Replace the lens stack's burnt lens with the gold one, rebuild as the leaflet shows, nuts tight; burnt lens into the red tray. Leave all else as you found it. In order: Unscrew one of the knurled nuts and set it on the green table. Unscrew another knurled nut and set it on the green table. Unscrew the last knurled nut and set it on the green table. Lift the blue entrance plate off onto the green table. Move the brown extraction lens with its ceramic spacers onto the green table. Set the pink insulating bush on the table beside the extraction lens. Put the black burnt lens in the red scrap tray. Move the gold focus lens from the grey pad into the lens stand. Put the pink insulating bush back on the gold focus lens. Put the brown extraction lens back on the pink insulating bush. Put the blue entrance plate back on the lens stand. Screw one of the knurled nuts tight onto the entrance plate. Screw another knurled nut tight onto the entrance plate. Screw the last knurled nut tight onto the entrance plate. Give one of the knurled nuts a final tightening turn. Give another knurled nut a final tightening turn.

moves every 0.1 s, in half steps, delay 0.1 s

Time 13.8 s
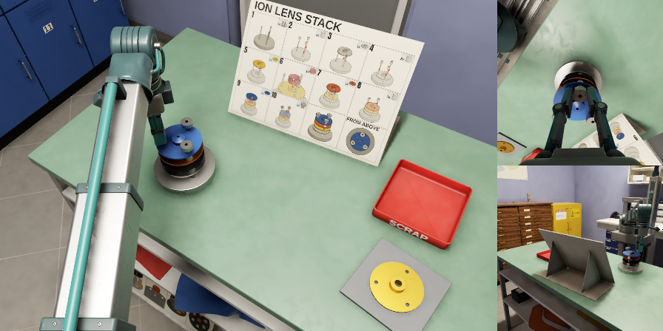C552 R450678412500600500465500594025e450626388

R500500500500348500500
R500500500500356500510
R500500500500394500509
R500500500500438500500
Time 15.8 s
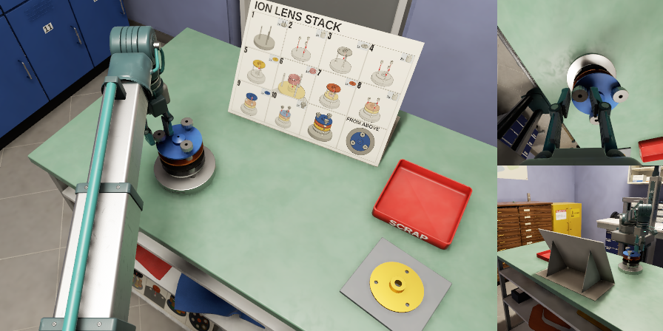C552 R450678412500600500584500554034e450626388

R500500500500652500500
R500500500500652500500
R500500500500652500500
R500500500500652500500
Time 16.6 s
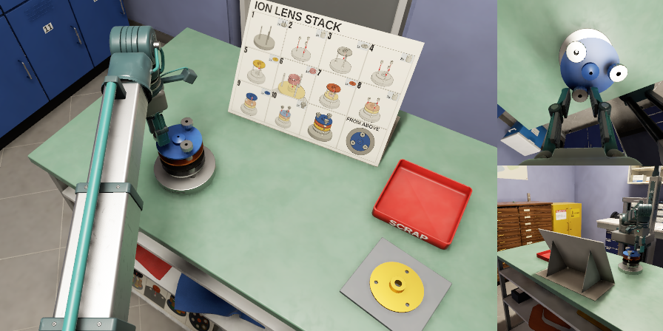C552 R450678412500600500545500411034e450626388

R500500500500652500500
R500500500500652500500
R500500500500652500500
R500500500500652500500
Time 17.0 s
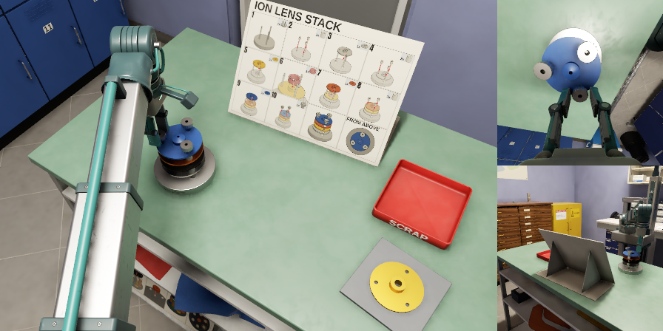C552 R450678412500600500464500407034e450626388

R500500500500652500500
R500500500501646499500
R500500500501606499500
R500500500500562500500
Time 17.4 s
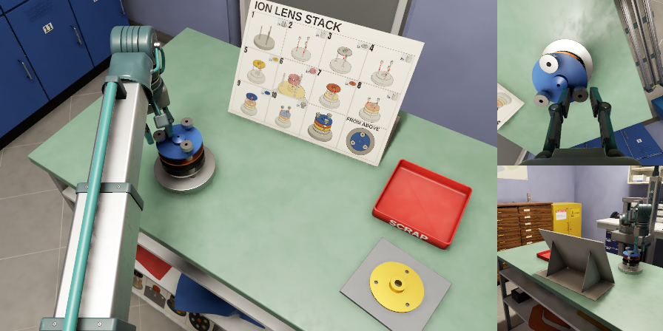C552 R450678412500600500407500463034e450626388

hold
R500500500500508500487
hold
hold
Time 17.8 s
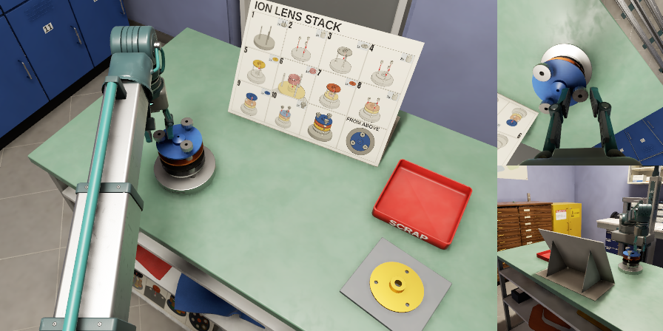C552 R450678412500600500402500480034e450626388

hold
hold
hold
hold
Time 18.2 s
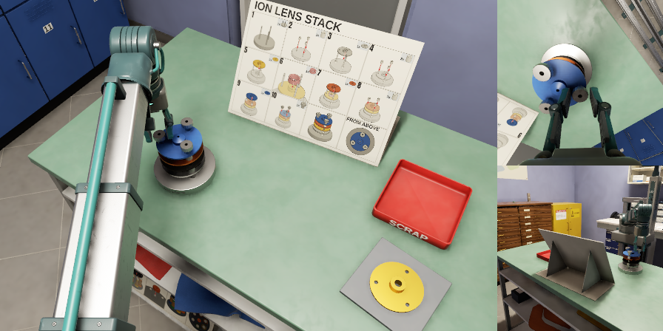C552 R450678412500600500402500480031e450626388

hold
hold
hold
R500500500500454500495
R500500500500406500500
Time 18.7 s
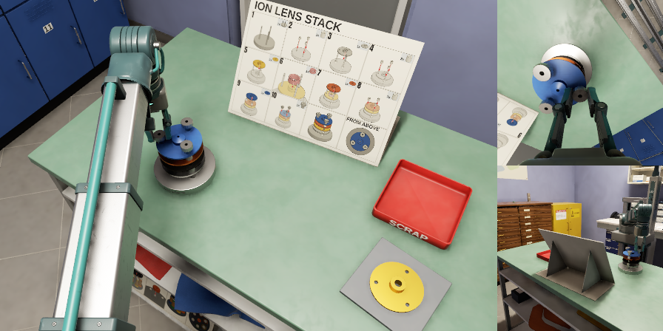C552 R450678412500600500402500480025e450626388

R500500500500368500500
R500500500500354500500
R500500500500350500500
R500500500500348500500
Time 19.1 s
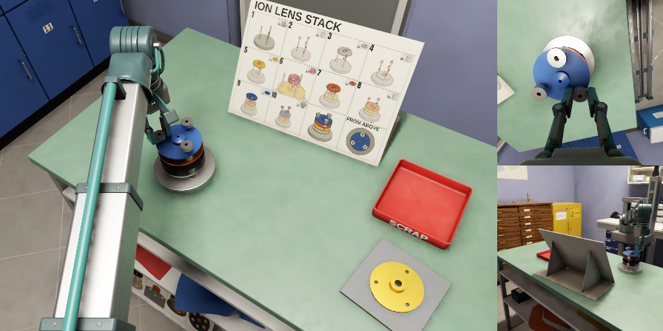C552 R450678412500600500429500429025e450626388

R500500500500348500500
R500500500500348500500
R500500500500348500500
R500500500500346500500
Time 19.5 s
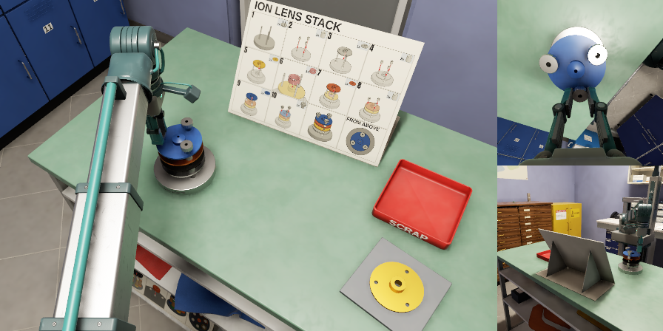C552 R450678412500600500505500400025e450626388

R500500500500346500500
R500500500500346500500
R500500500500348500500
R500500500500348500500
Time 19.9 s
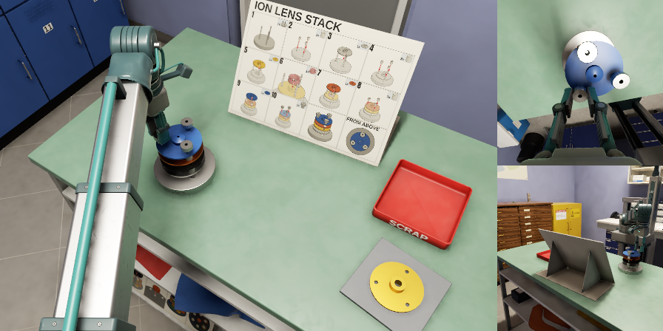C552 R450678412500600500577500437025e450626388

R500500500500348500500
R500500500500348500500
R500500500500346500500
R500500500500346500500
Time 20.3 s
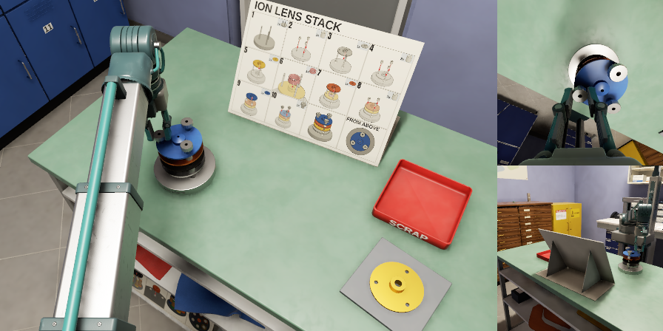C552 R450678412500600500599500515025e450626388

R500500500500346500500
R500500500500348500500
R500500500500348500500
R500500500500348500500
